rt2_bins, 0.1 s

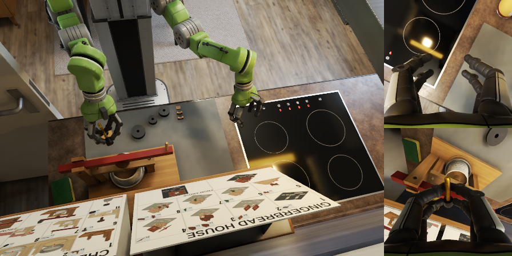R 592 -95 264, 40 -5 -92, -37 91 -21, 0, tips 18 -6 145, 18 3 144, -18 16 145, -18 -15 145. L 555 418 148, 40 18 -90, 43 -90 0, 61, tips 18 39 147, 18 -38 147, -18 -39 147, -18 38 147. Base. Camera 934 41 1057, -37 16 -91, 20 97 9

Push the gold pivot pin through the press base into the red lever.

0 142 121 130 139 135 107 255 128 128 128 128 128 128 128 128 128 128 128 128 128 128 128 128 128 128 132 128 128 128 128 128 128 128 128 128 128 128 128 128 128 128
